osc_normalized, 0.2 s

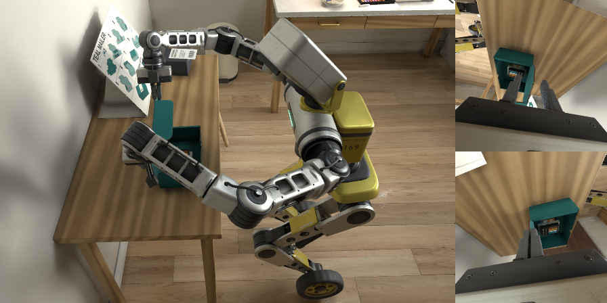R 541 -153 151, -2 42 -91, -100 -3 1, 2. L 527 169 199, 2 -42 -91, 100 1 1, 40. Base. Camera 357 860 985, -4 -68 -73, -100 6 0

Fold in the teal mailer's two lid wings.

[0.000, 0.000, 0.000, 0.000, 0.000, 0.000, 1.00, 0.026, -0.052, -0.096, 0.000, -0.001, -0.014, 0.27, 0.000, 0.000, 0.000]
